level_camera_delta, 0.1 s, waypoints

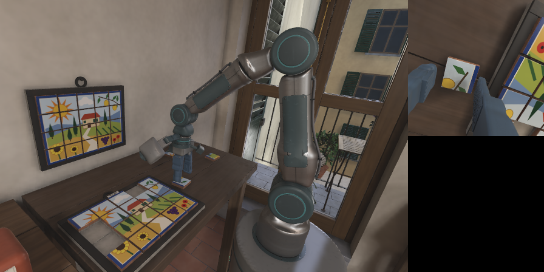R -56 431 681, -3 100 -5, -46 -6 -89, 60. Base. Camera 1332, 4 35 94, 99 -10 0

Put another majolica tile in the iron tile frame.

R499499500501502499500 B500500500
